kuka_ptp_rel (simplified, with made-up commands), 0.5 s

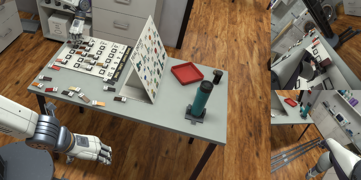R joints -4 141 -35 125 -28 2 158, 418 -451 1087, 0 0 -100, 100 0 0, 96, tips 15 -12 123, 21 106 124, 4 106 125, -13 107 122, -28 104 102. L joints 75 57 -111 50 134 -86 -139, 468 482 856, 0 0 -100, 51 86 0, 12, tips 15 -28 124, 16 -65 125, 6 -45 62, -10 -43 55, -22 -41 51. Torso joints 768. Base. Camera 388 -856 1827, 25 64 -72, 96 -27 9

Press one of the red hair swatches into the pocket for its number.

R: PTP_REL {A1 -0.46, A2 -0.21, A3 0.08, A4 -0.07, A5 -0.05, A6 -0.37, A7 -0.03}
L: PTP_REL {A1 -0.64, A2 -1.95, A3 -1.73, A4 -3.34, A5 1.99, A6 -0.44, A7 -2.43}
L: GRIP(0.0)
SET_torso({t1 2.3})
